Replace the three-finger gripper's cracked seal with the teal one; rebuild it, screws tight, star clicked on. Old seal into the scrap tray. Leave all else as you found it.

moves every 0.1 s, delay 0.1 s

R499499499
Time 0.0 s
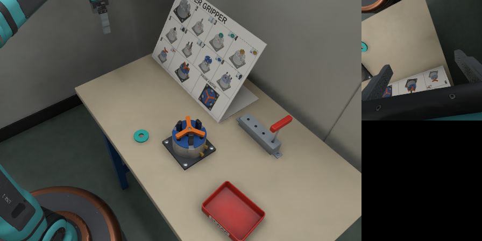C552 R439646462500600500456500590110

R501499497
R503499494500500500460
R508498487500499500460
R512498480500499500460
R519498472500498500460
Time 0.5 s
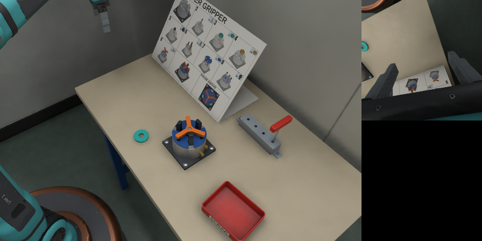C552 R441646460500600500456500590068

R524499465500498500462
R529499460500498500500
R531499457500497499500
R532498456500497499500
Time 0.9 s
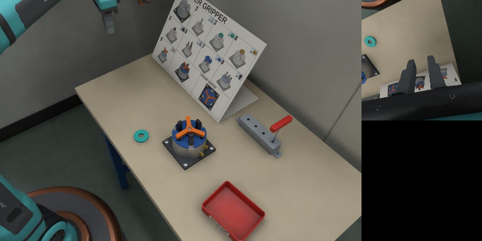C552 R449646448499600500454500589022

R531498455500497499500
R531499455
R532499455500497499500
R532499455
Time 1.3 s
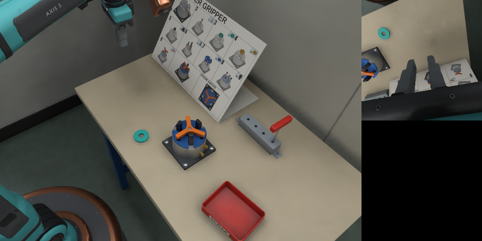C552 R461646433499600500451499587022

R532499456500497499500
R532500456499497500500
R531502455499497500500
R532508455499497499500
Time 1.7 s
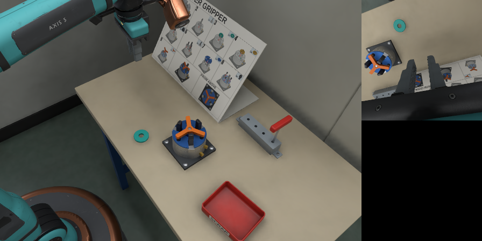C552 R472647418499600500448499585022

R532516455500497499500
R532526456500497499500
R532534456
R531540456499498499500
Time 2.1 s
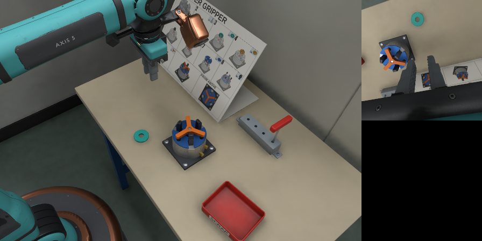C552 R484653402499600501445499583022

R531543457499497499500
R528542461
R524538466499498499500
R518529474499498499500
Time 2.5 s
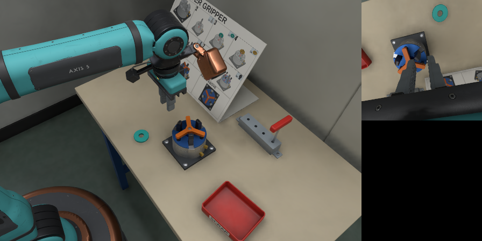C552 R494668388499600501442499582022

R512520482
R506511490
hold
R500501499500500500500
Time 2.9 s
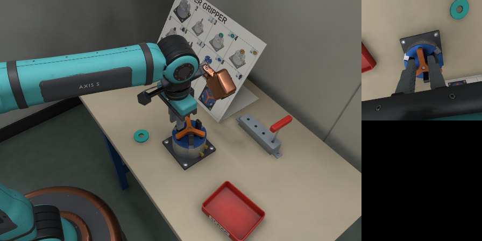C552 R499675382500600500441500581022

hold
hold
hold
hold
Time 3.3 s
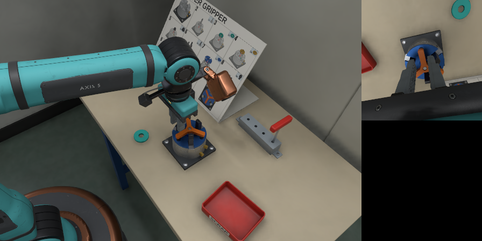C552 R499675382500600500441500581022

hold
R498498499
hold
hold
R499498500
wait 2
R503505501
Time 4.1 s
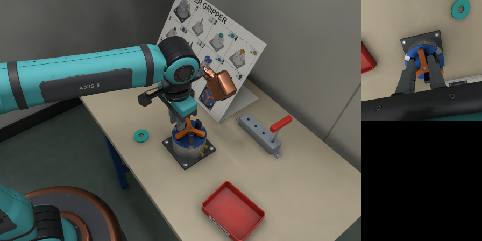C552 R499675382500600500441500581022

R506512503
R506525503
R504532502
R501531500
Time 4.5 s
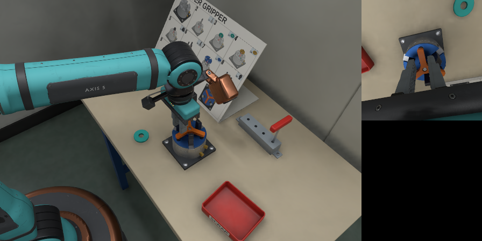C552 R501682383500600500441500581022

R499523500
R499512500
hold
hold
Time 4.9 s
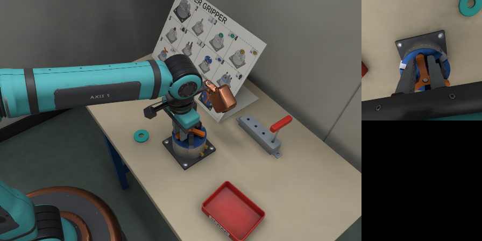C552 R501688383500600500441500581022

hold
R499499499500500500478
hold
hold
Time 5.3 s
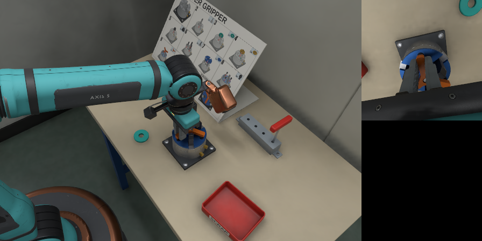C552 R501688383500600500441500581012

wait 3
R499497500
R499496500
R499494500
R499492500
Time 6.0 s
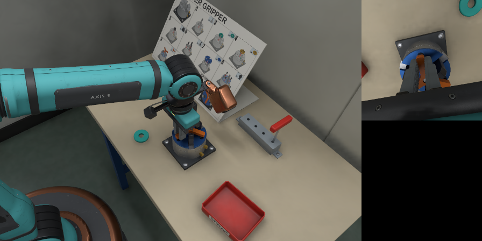C552 R501688383499600500441500581012

R499491500
R499490500
R499488499
R499485499
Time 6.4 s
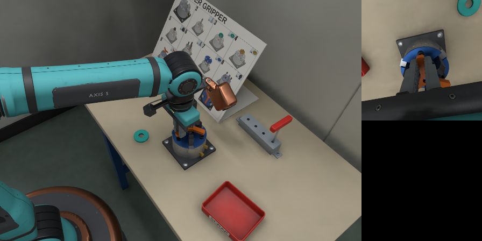C552 R501685383500600500441500581012

R500477499
R501472499
R505475497
R512484494
